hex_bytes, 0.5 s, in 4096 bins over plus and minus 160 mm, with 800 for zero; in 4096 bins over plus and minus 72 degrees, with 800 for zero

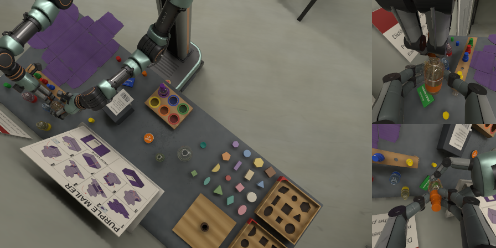R -557 1028 277, 23 92 -33, 86 -35 -37, 13, tips 0 -15 145, 12 15 146, -12 16 146. L -533 1080 257, -84 54 0, 19 30 93, 31, tips 0 24 145, 12 -24 146, -12 -24 146. Base. Camera 1303, 0 99 17, 100 0 0

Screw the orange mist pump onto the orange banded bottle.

7F380A84D80A807517FFF8008527C58007D07E38007D27D8800800800800800800DEE800800800800800800800800800800800800
